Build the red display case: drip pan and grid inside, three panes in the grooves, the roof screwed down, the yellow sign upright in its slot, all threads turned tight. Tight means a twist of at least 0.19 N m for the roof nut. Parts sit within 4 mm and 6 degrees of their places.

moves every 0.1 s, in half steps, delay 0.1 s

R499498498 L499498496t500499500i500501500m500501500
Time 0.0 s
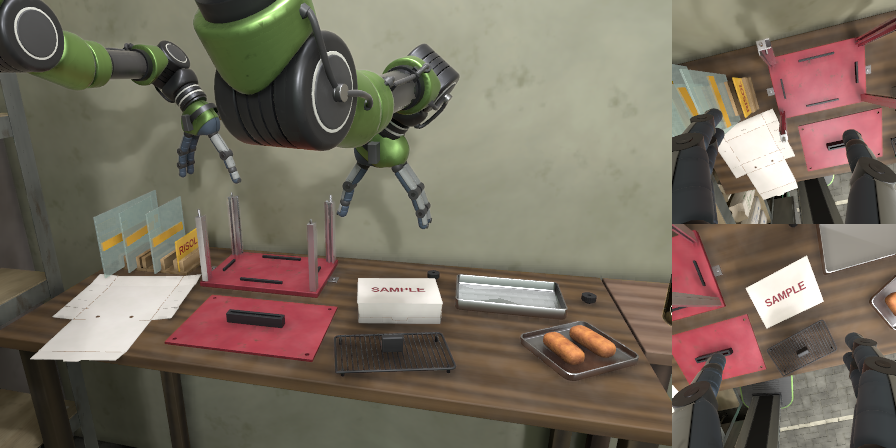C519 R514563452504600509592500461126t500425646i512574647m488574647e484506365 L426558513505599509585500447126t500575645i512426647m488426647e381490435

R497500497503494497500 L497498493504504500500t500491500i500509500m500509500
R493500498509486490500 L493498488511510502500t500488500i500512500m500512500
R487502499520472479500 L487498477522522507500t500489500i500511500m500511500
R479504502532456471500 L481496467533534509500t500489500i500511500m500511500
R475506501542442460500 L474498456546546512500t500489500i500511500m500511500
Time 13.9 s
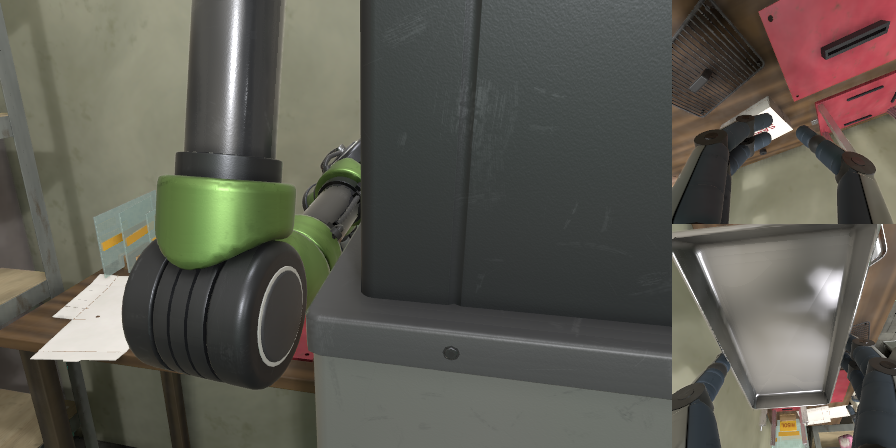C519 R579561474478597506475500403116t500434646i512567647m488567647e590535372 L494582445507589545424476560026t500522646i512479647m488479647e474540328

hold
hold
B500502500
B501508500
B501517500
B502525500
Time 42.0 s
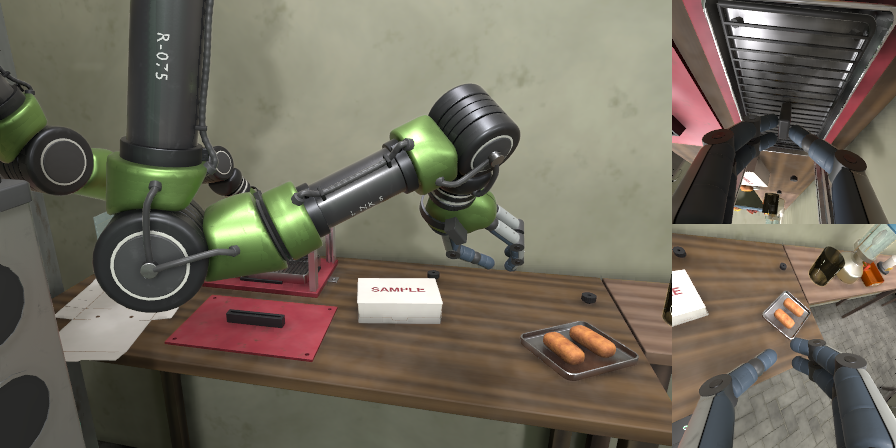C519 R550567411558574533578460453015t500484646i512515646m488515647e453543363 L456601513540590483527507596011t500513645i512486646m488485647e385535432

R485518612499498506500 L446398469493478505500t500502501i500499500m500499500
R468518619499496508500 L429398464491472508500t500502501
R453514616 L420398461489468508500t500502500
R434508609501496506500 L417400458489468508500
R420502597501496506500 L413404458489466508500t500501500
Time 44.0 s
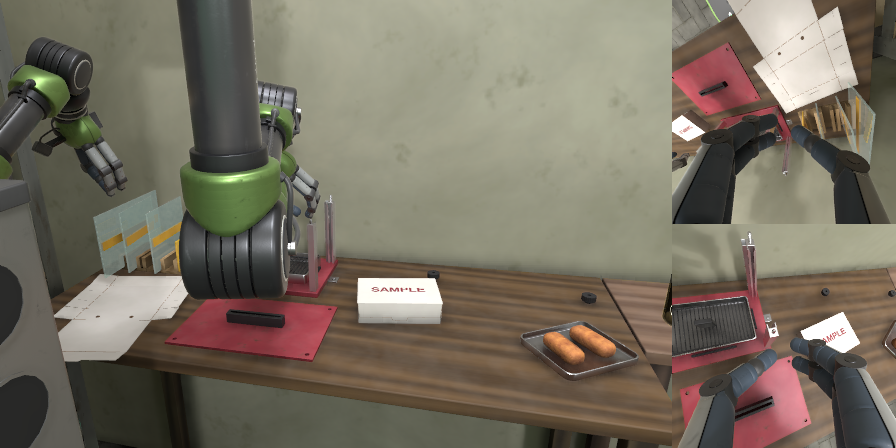C519 R475568479542582538588474460015t500484646i512515646m488515647e470545368 L385557478526595519422509561015t500517645i512485646m488484646e360545386

R380492544501496508500 L421562455516456507500
R382492545502494510500 L421568455517456507500
R382492545502494510500 L423572457517458507500
R382492547502494510500 L428572460516462507500
R383492549502494510500 L435566465515466505500
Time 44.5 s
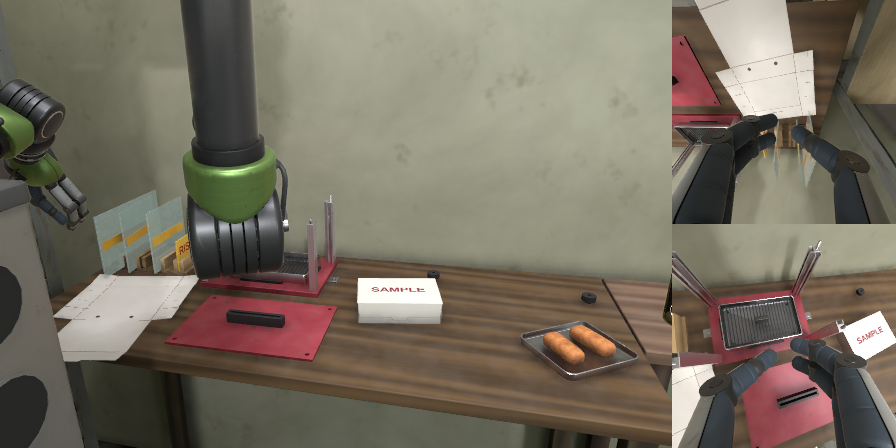C519 R449567489536584540590480463015t500484646i512515646m488515647e466544381 L367571469512592536405499532015t500517645i512485646m488484646e353539363

R385492551502492512500 L450552472513472506500
R385494553502492512500 L466536478509480505500
R388494554502492512500 L481520487
R388494558500492512500
R389494562500492514500 L500502498500498500500
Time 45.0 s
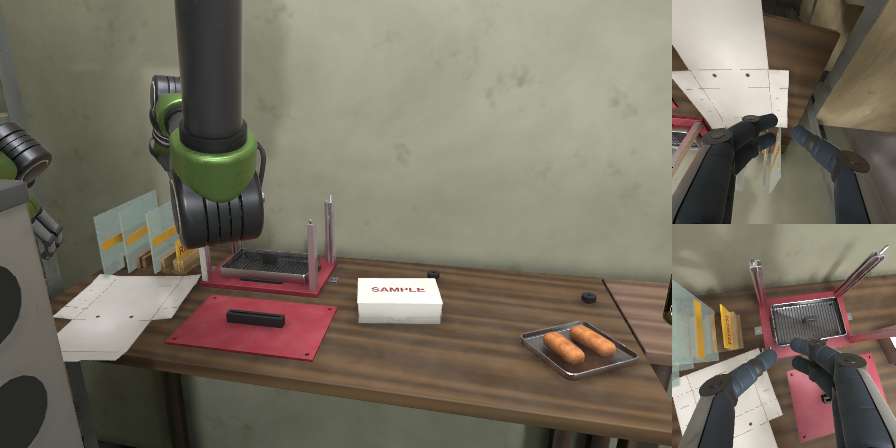C519 R420566502526587543594488467015t500484646i512515646m488515647e455539399 L356582464501589545401494513015t500517645i512485646m488484646e352534353

R391496564500490514500 L502500498
R393496564500490514500
R398498565500490514500
R415514562500492512500
R441532557500494510500
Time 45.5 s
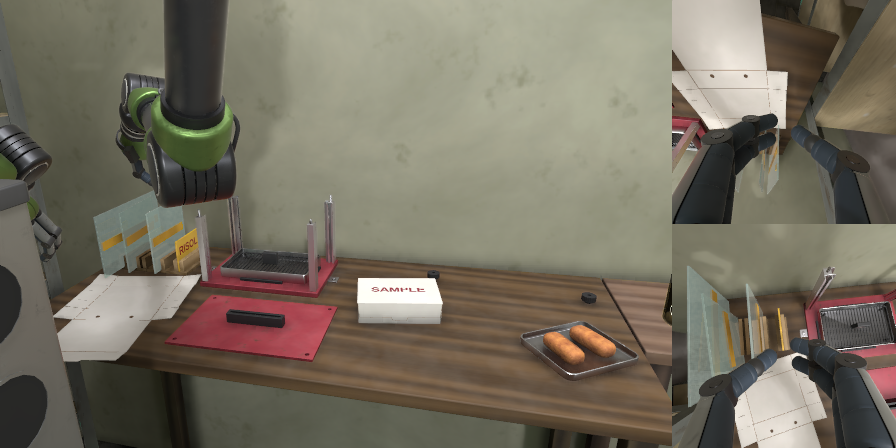C519 R398565515516589543596496473015t500484646i512515646m488515647e446531412 L355582464500589545401494512015t500517645i512485646m488484646e352534353

R469540542
R491536528
R500522514
R505510503
hold
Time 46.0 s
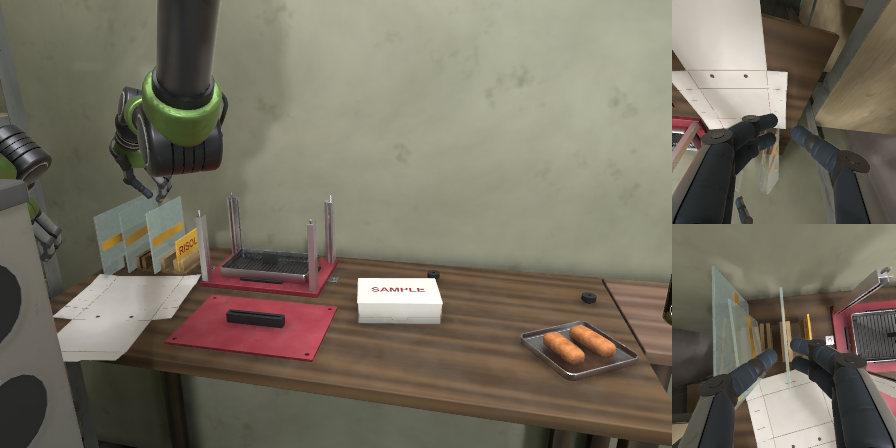C519 R390573525511589543597499476015t500484646i512515646m488515647e442524420 L355582464500589545401494512015t500517645i512485646m488484646e352534353

hold
hold
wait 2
R504498497 L504500497
hold
R504498497 L504498497
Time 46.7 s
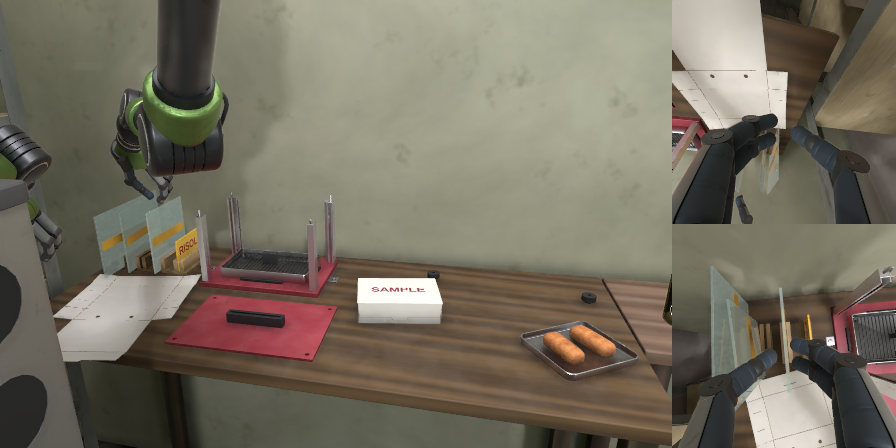C519 R390573525511589544597500476015t500484646i512515646m488515647e442524420 L356582464500589545401494512015t500517645i512485646m488484646e352534353

R504498497
hold
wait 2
R503510504
R504522511
R507534517
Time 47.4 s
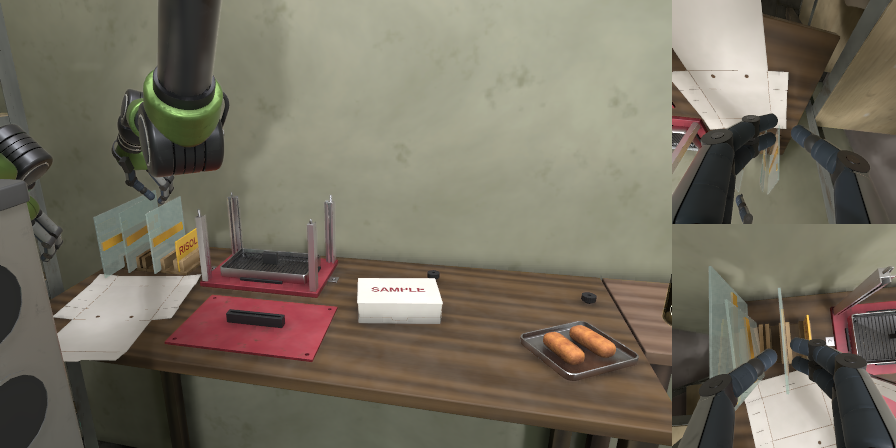C519 R391574525511589544597500476015t500484646i512515646m488515647e442524420 L356582464500589545401494512015t500517645i512485646m488484646e352534353

R507536519
R507538517502498500500
R504532513t500505500i500496500m500496500
R504520509i500495500m500495500
R503510504t500505500m500495500
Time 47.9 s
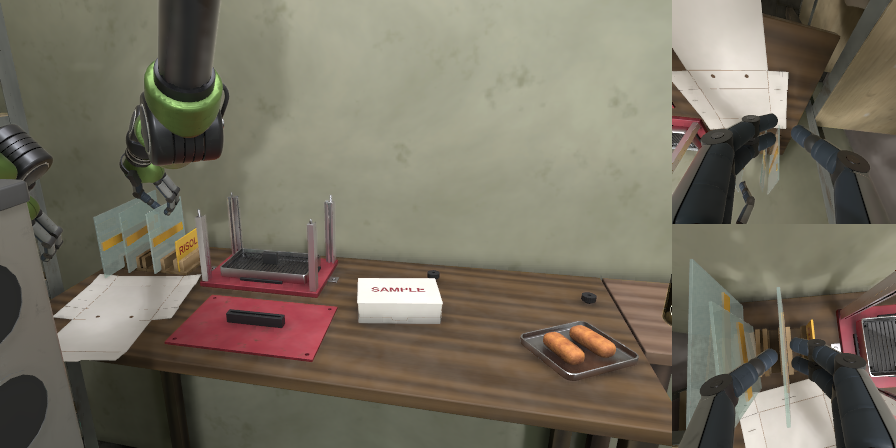C519 R392582530511589544597500476011t500486646i512514647m488514647e441521424 L356582464500589545401494512015t500517645i512485646m488484646e352534353

Rt500506500i500495500m500494500
R502500500t500505500i500495500m500495500
Rt500506500i500495500m500494500
Rt500502499i500499499m500498499
R502500498t500514493i500490495m500489495
Rt500525484i500481490m500480489
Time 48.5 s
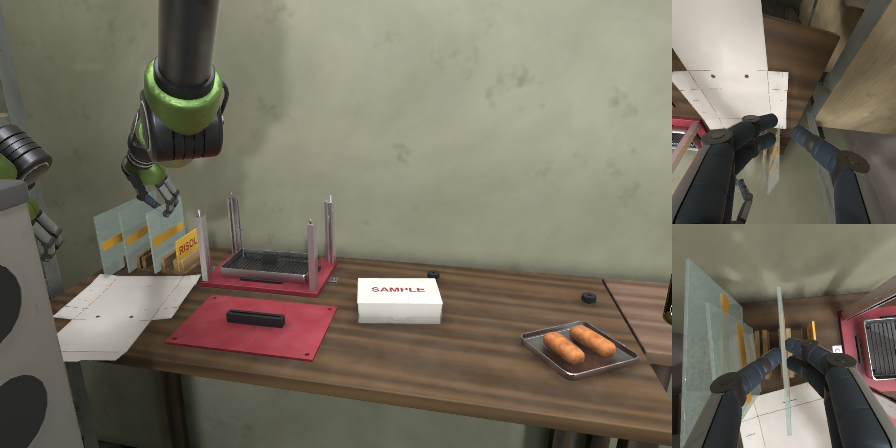C519 R392583530511589544597500476001t500491647i512509647m488509648e441520425 L356582464500589545401494512015t500517645i512485646m488484646e352534353

Rt500532478i500475486m500474485
R502496498t500530479i500475486
R502484498m500474485
R502466498 L502498500
R502438498 L506494509
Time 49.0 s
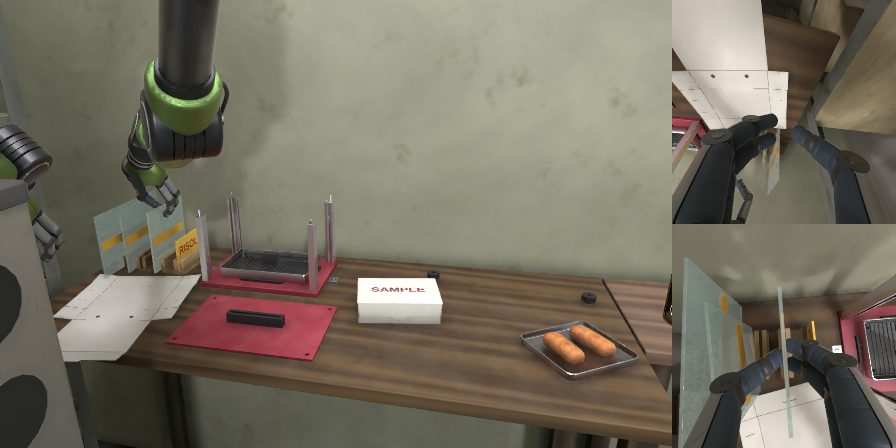C519 R392582530511589544597500476000t500494644i512508646m488508646e441521425 L356582464500589545401494512015t500517645i512485646m488484646e352534353

R505412495 L511490527
R523396492 L519482551502500498500
R546390486500502500500 L526474577
R566390480500502498500 L532468598
R575392479501502496500 L536464611500502498500
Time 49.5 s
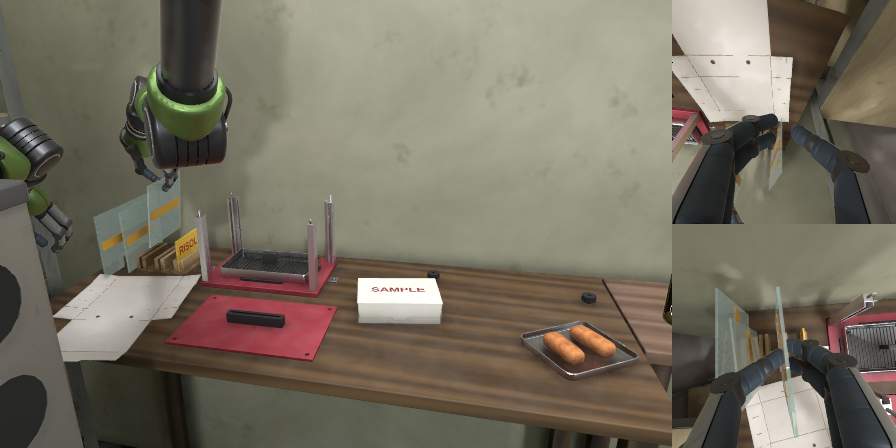C519 R395565529511589544597500476000t500494644i512508646m488508646e444523423 L358580472501589545401495512015t500517645i512485646m488484646e354538361

R581394476501502496500 L537460617
R585398475501504496500 L537458617501502496500
R590406472 L537458617
R598416470499502496500 L537460617501502496500
R610434466499502496500 L537460617499502496500
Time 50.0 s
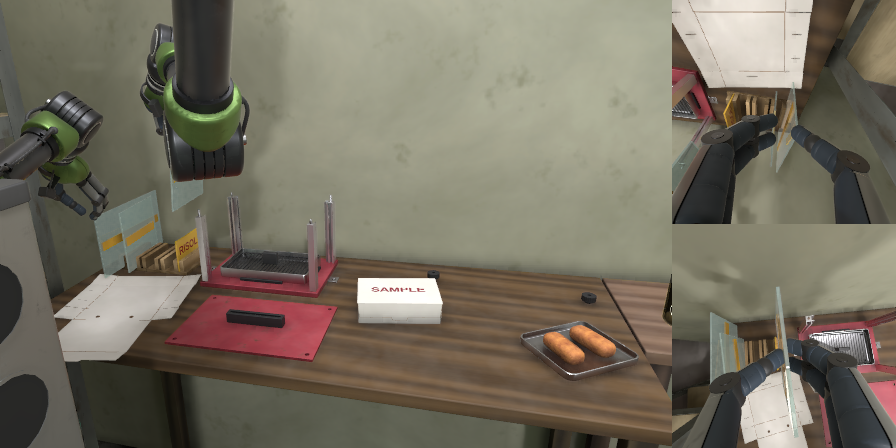C519 R413542525514588545597498475000t500494644i512508646m488508646e450527420 L366572498504589545401497513015t500517645i512485646m488484646e361545389

R618452465499502494500t500528481i500474485 L537464615
R625474462501504494500 L533484604502502498500
R627492461 L527508587502502498500
R629504461 L516526558
R627508461499502496500 L508530533
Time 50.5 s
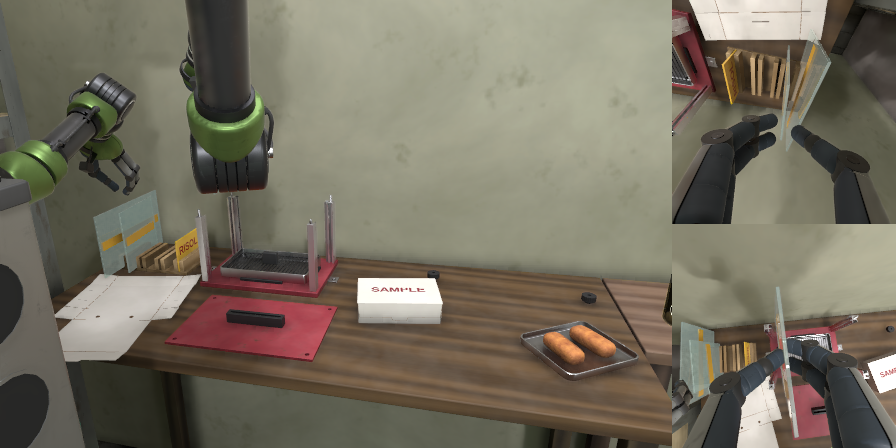C519 R438533517517587545596495473000t500494644i512508646m488508646e460531416 L374567522506589545401499515015t500517645i512485646m488484646e367543414

R627512461 L502522514
R625512462501504496500
R625512462501504496500
R623514462
R616518465499502496500
